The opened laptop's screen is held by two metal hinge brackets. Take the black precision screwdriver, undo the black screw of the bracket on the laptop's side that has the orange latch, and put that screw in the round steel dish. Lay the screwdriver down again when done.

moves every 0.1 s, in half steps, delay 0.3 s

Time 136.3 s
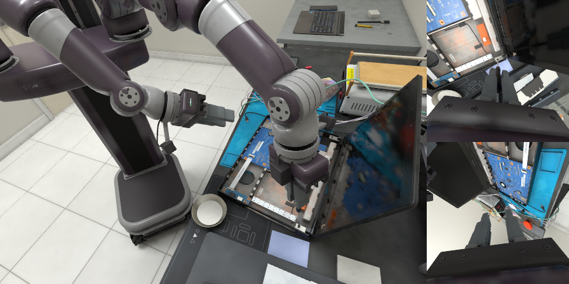C547 R497586353585549520448573543031e401512362 L531604307515597482555477419011e479523366

L494506506485392521500
L494506506485392521500
L494506506485394521500
L494506506485392521500
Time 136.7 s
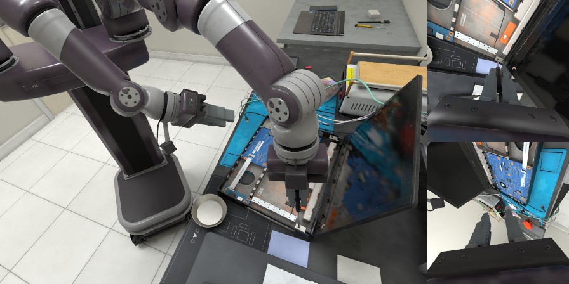C547 R497586353585549520448573543031e401512362 L531604307516597482599483497011e479522366

L494506506485392521500
L494506504487394521500
L494506504487394521500
L494506506485392521500
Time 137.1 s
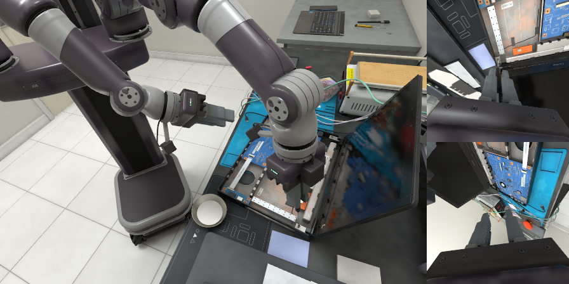C547 R497586353585549520448573543031e401512362 L530604307516597482570502571011e479522366

L494506506485392521500
L494506506485394521500
L494506506485392521500
L494506504487392521500
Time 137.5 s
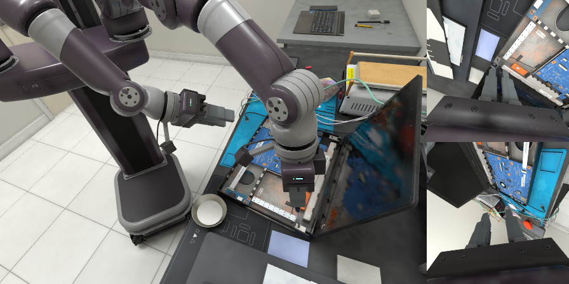C547 R497586353585549520448573543031e401512362 L530604307516597482498518598011e479522366

L494506504487394521500
L494506504485394521500
L494506504487400519500
L494504502493436513500
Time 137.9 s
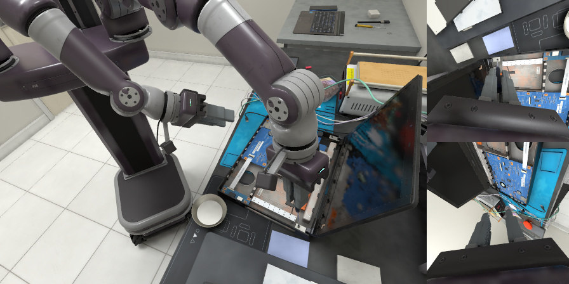C547 R497586353585549520448573543031e401512362 L530604307516597483432523570011e479522366

hold
hold
L496502504
hold
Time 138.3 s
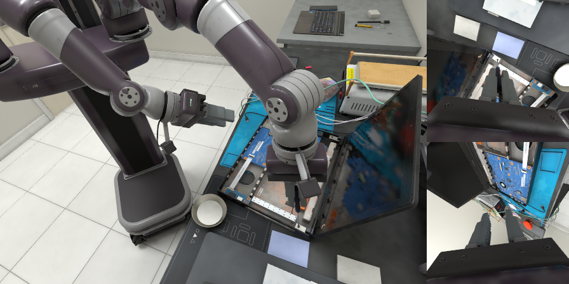C547 R497586353585549520448573543031e401512362 L530604307516597483404519519011e478522365

hold
L492480507
L491456511500500502500
L489442515496498502500
L486446523492494505500
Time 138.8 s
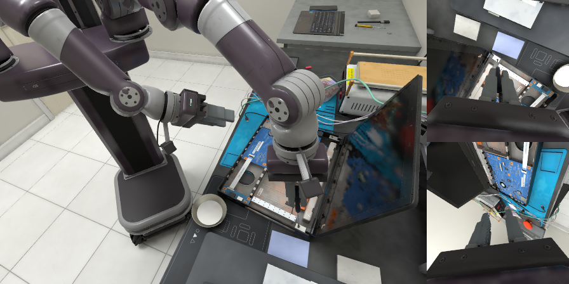C547 R497586352585549520448573543031e401512362 L530604307515597483404519519011e478521366

L475462538484488507500
L468480552477482512500
L466486562473480514500
L466490562473480514500
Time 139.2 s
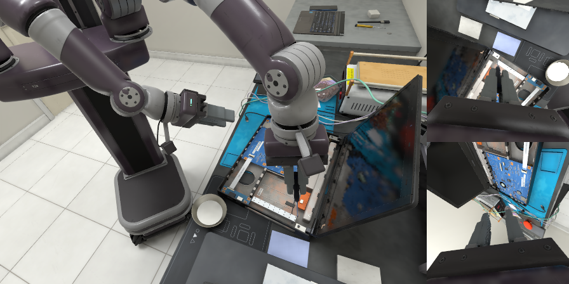C547 R497586353585549520448573543031e401512362 L528593310514597478403517515011e477505371

L464492561475480512500
L466492560475480512500
L468494562473480512500
L468494560473480512500
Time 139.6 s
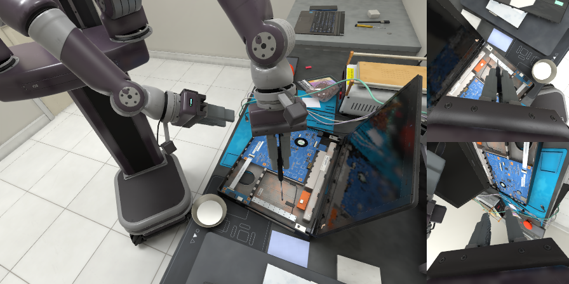C547 R497586353585549520448573543031e401512362 L521591323510592461400510497011e475491383

L468492560473480512500
L470492560473482512500
L468492562471480512500
L468492560473480512500
